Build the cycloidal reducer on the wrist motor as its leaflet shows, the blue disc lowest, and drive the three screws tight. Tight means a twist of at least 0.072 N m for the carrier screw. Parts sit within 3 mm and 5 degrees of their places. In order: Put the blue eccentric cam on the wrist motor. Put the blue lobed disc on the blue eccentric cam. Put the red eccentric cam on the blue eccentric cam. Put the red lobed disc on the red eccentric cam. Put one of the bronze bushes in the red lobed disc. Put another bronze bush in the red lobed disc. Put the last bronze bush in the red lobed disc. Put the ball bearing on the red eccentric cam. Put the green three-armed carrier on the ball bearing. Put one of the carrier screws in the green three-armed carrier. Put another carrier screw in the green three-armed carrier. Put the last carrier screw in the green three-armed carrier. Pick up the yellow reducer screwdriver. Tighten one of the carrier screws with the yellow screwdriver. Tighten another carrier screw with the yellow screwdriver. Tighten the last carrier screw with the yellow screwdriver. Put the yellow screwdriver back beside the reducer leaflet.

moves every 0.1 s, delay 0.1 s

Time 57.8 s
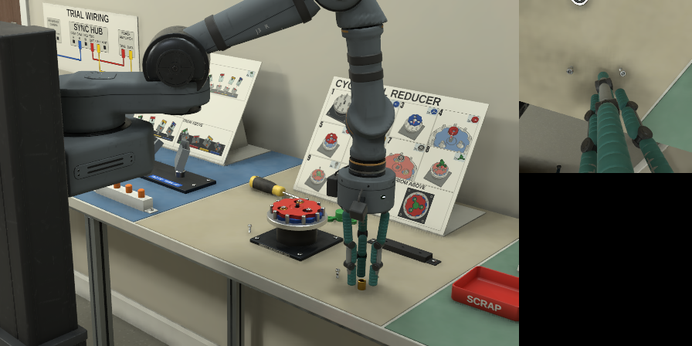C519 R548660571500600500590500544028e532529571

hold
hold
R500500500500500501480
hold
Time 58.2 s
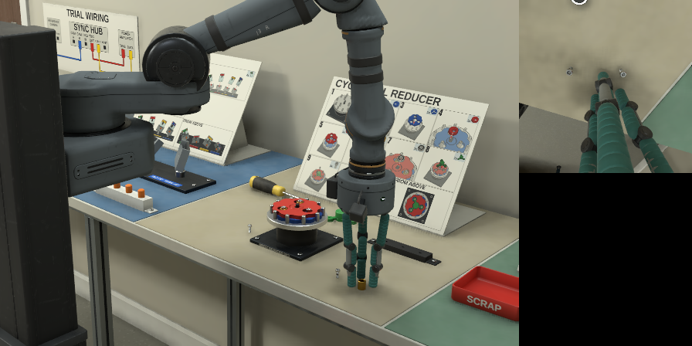C519 R548660571500600500590500544028e532529571

hold
hold
hold
hold
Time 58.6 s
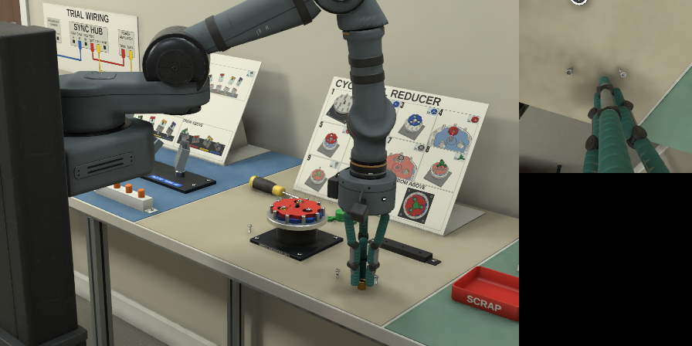C519 R548660571500600500590500544015e532529571

hold
hold
R500497500
R500486501
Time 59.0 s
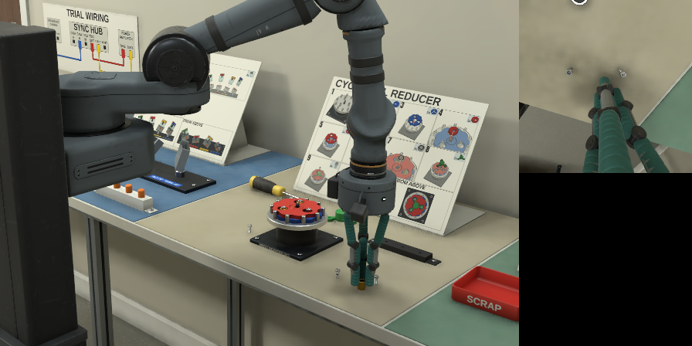C519 R548660571500600500590500544014e532529571

R498475504500498500500
R492468518500494500500
R485467533500490500500
R480471544500488500500
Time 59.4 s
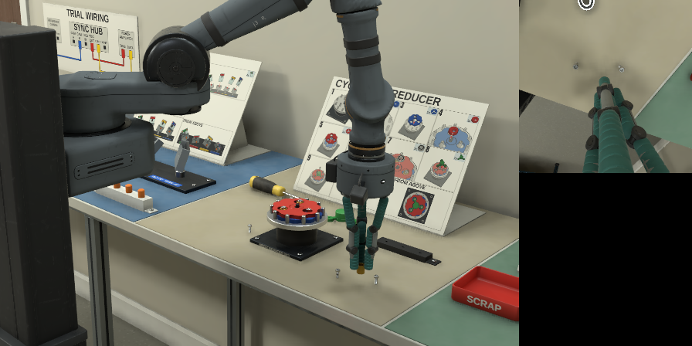C519 R547651574500600500588500547014e527521573

R478476549500487501500
R477480550500487501500
R477483550500487501500
R476488552500487500500
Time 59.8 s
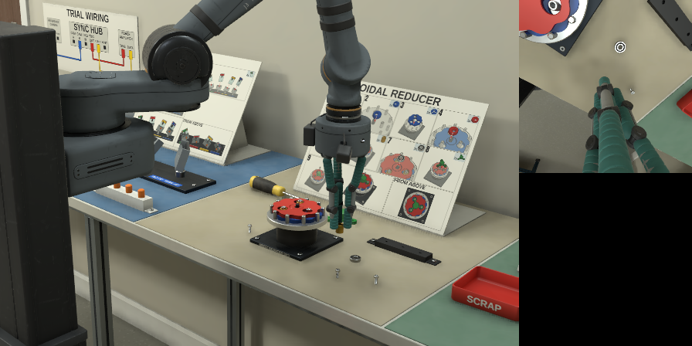C519 R538640593500600500578500563014e516511588

R476494551500488500500
R480499543500490500500
R486501532501492501500
R493501517
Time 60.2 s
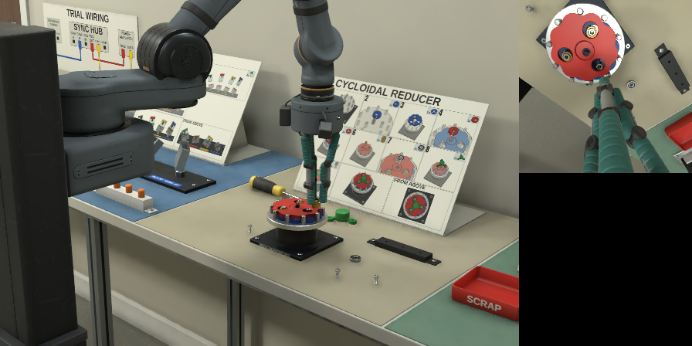C519 R529636614501600499566500576014e508508604

R498500505
R500500500500500500500
hold
hold
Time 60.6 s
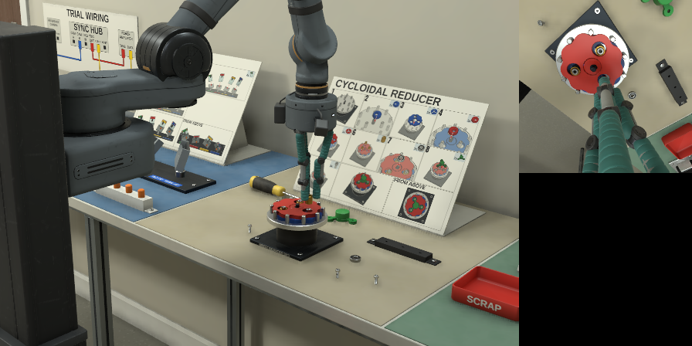C519 R527637619500600500563500578014e506508607

hold
R501502500
R500504500
R500506500
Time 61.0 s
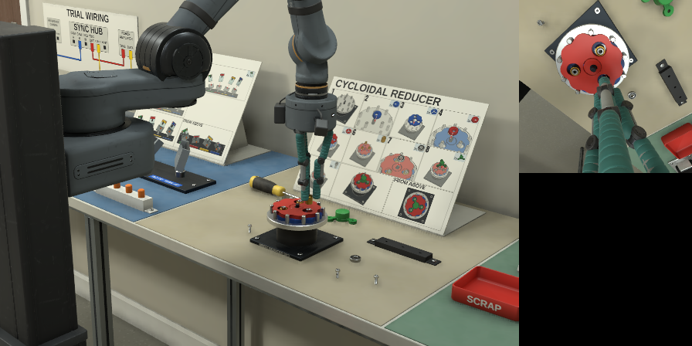C519 R527637619500600499563500578014e507509608

R500506500
R500505500
R500505500
R500506500
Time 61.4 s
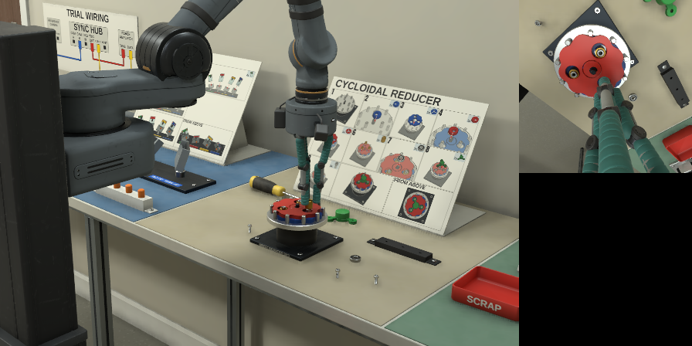C519 R527639619500600499563500578014e508510608

R500506500
R500505500
R500505500
R500504500
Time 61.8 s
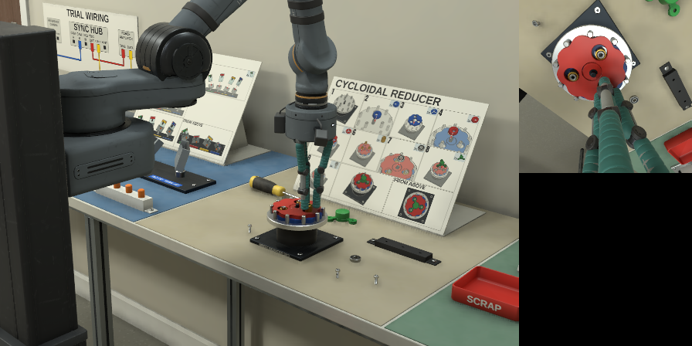C519 R527642619500600499563500578014e510512609

hold
hold
hold
R500500500500500500510
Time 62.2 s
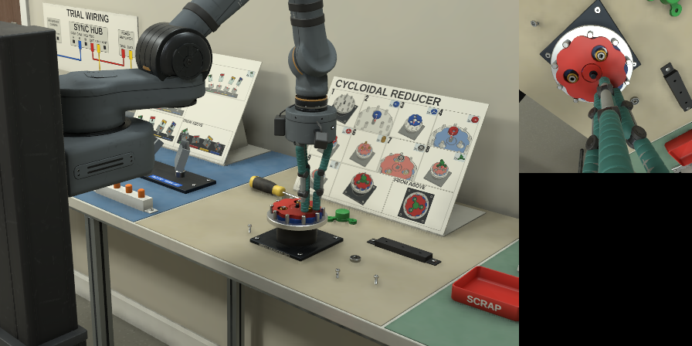C519 R527643619500600499563500578014e510513610

R500500500500500500508
hold
hold
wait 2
R505491496500499500512
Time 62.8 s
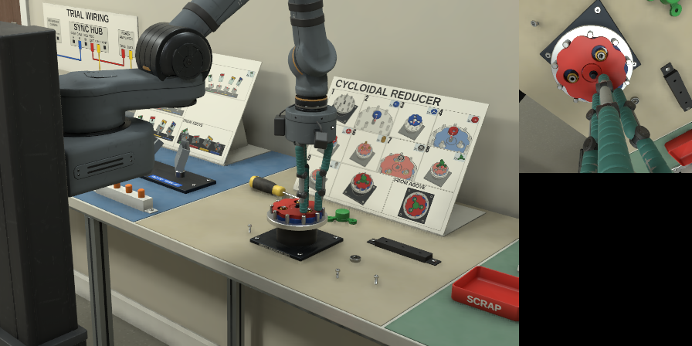C519 R527643619500600499563500578022e510513610

R511482491
R526486479501498500500
R540498469500496500500
R543518467500496500500
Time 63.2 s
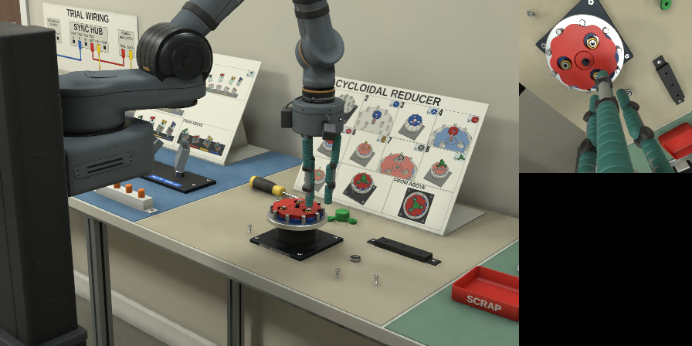C519 R532638615501600500561500579034e510510603

R537533472500496500500
R525536481500497500500
R515530489500498499500
R507517495
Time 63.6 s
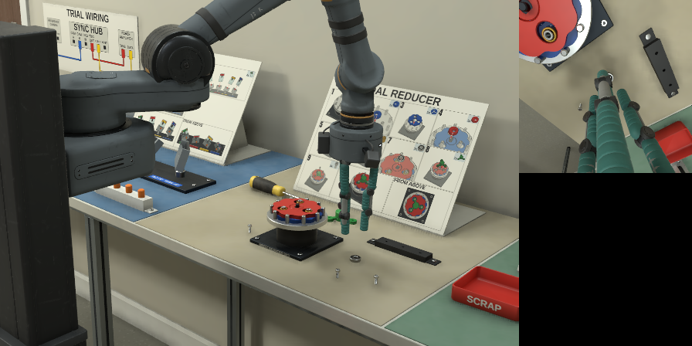C519 R548649602499600500557501582034e523522595

R502506498
hold
hold
R500505501
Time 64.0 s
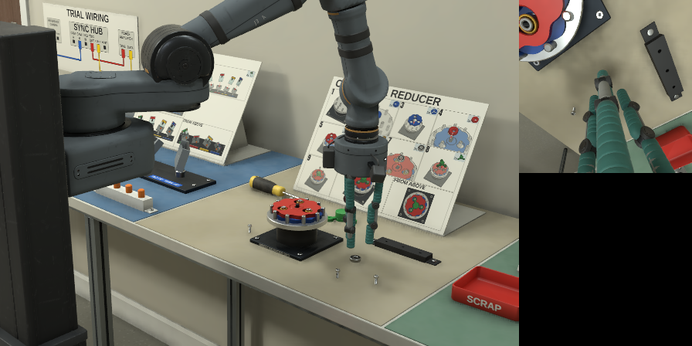C519 R549653601500600500556500583034e526525594

R500511501
R500516501
R500518500
R500516500
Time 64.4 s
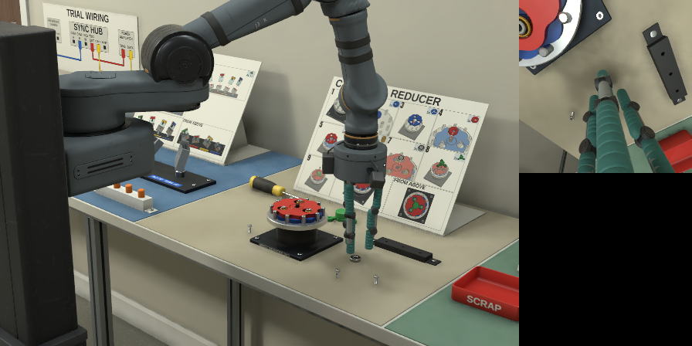C519 R549657601500600500556500583034e528529595

R500511500
R500506500
R500502500
hold
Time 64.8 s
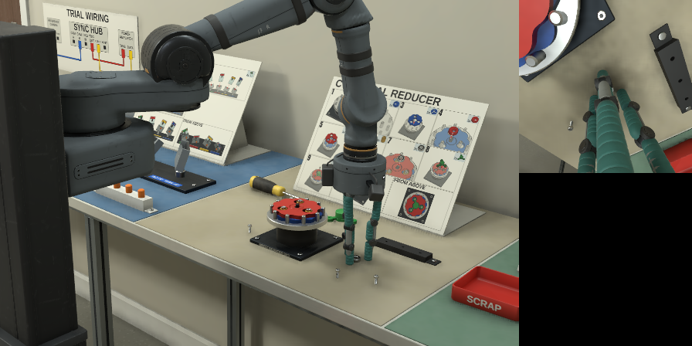C519 R549662601500600500556500583034e530533596

hold
R500500500500499500479
hold
hold
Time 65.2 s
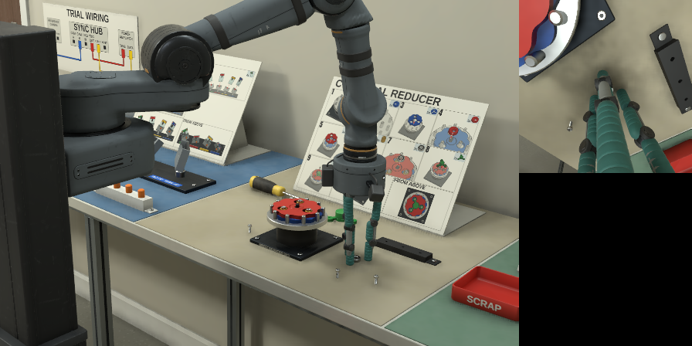C519 R549663601500600500555500583031e530533596

hold
hold
hold
hold
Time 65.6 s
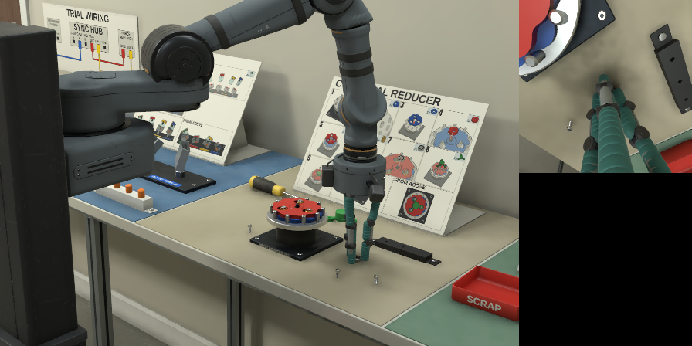C519 R549663601500600500555500583020e530533596

R500500500500500500490
R500493500
R499480500
R495465503
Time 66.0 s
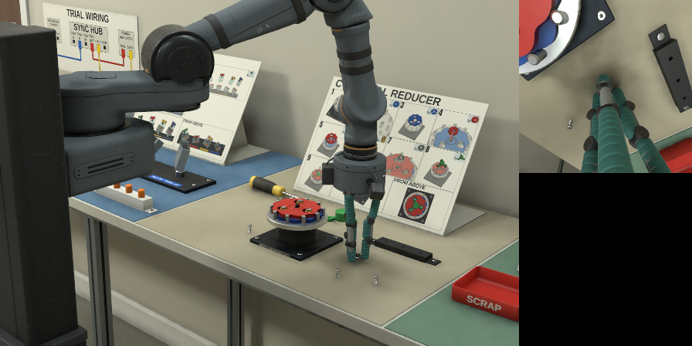C519 R549660601500600500555500583020e529532595

R488454509
R478455518
R467465527
R459480534
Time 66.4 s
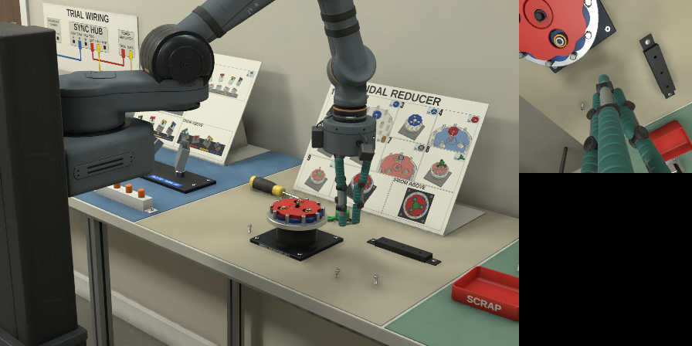C519 R543642606501600500555499583020e520517596

R455492537
R458499534
R467501527
R479501517
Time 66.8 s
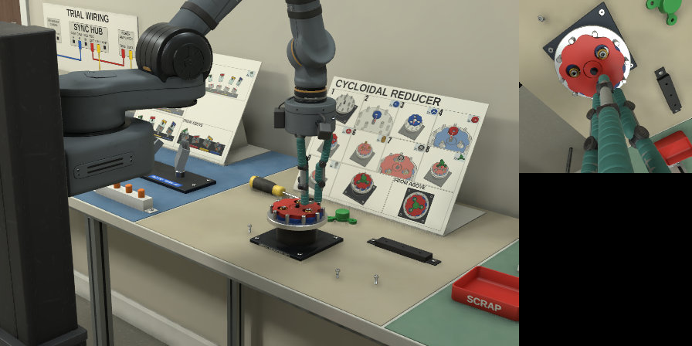C519 R525639621501600499555500583020e507510608

R491501507
R498500501
hold
hold
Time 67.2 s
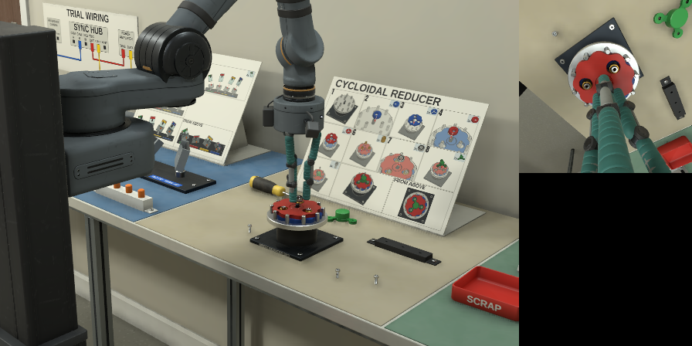C519 R521639624500600500555500583020e505510613

R500501500
R500504500
R501506500
R501506500
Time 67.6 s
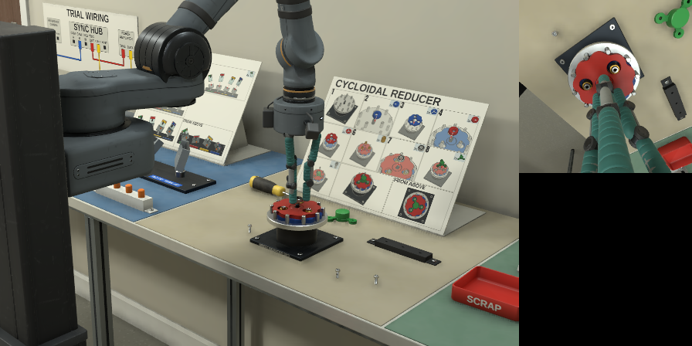C519 R521640624500600500555500583020e505510613

R500505500
R500505500
R500505500
R500504500
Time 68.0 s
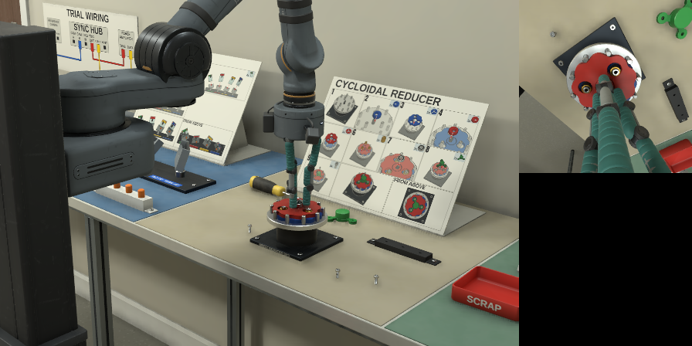C519 R521643624500600500555500583020e506512614

hold
hold
R500500500500500500510
R500500500500500500509
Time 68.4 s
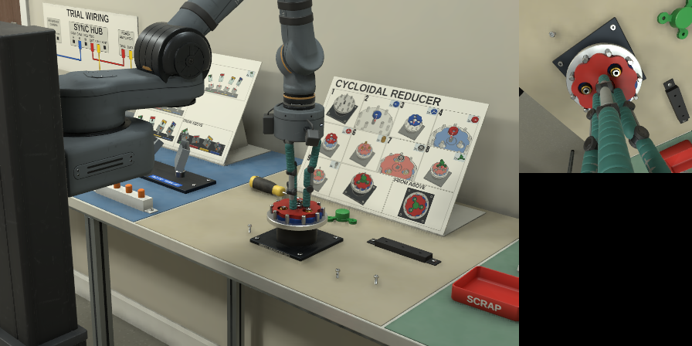C519 R521643624500600500555500583020e507513614

hold
hold
hold
hold
R503490504500500500517
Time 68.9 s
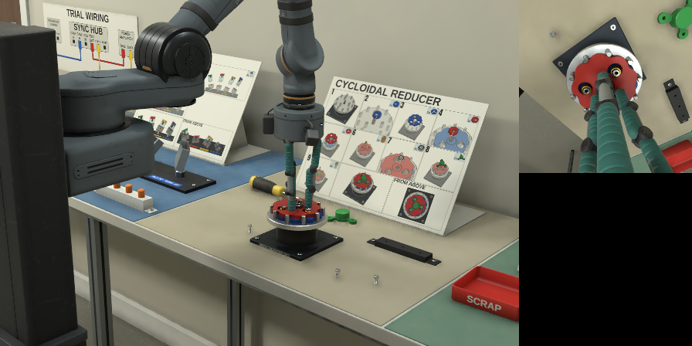C519 R521643624500600500555500583029e507513614

R509482510
R521485524
R532495537
R539502545500499501500
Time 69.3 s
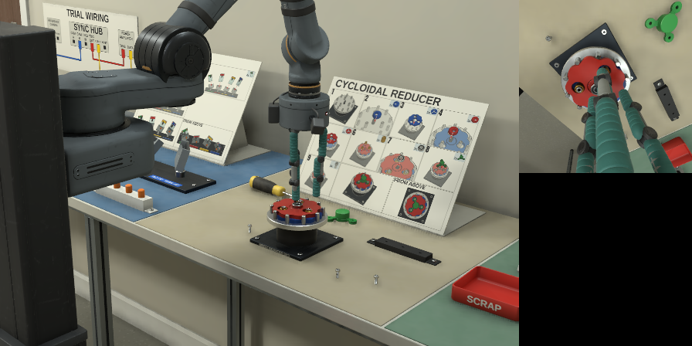C519 R526638629501600500555500583044e505511614

R539507545
R535520539500499499500
R529532533
R522535526501499499500
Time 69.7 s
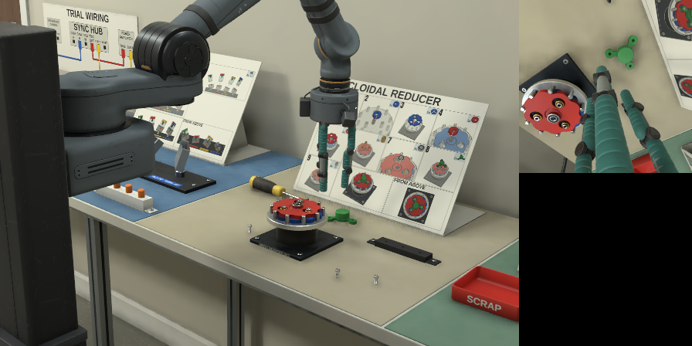C519 R542642647499600499554501584046e511524623

R516528519
R509516509
hold
R501500500501500498500
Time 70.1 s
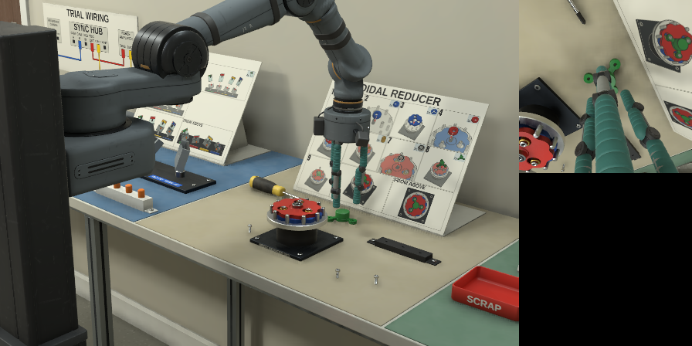C519 R549653655499600499553502585046e516539629

hold
hold
R500504501
R500508500
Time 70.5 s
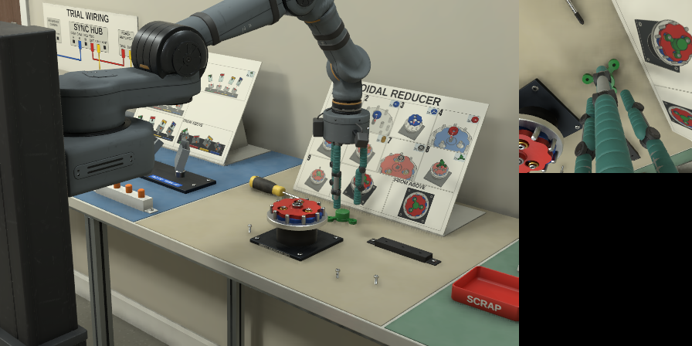C519 R549653655500600499553500585046e515538629

R500512500
R500514500
R500513500
R500509500
